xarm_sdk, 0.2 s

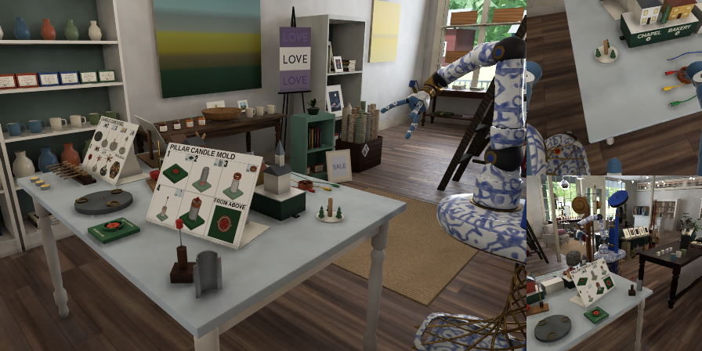R 423 -18 318, 29 75 -59, 70 -59 -40, 142, tips 0 -82 147, 71 41 147, -71 41 147. Base. Camera -115 1470 586, 61 -73 -31, -77 -64 -1
arm.set_servo_cartesian([423.5, -18.1, 318.3, -146.1, -44.4, 24.7])
arm.set_gripper_position(850)
arm.move_thumb(0.0, -81.8, 146.7)
arm.move_index(70.7, 40.8, 146.7)
arm.move_middle(-70.7, 40.8, 146.7)
base.move(0.0, 0.0, 0.0)

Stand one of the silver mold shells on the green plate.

arm.set_servo_cartesian([423.9, -18.6, 318.1, -146.1, -44.4, 24.7])
base.move(0.6, -23.1, 4.0)
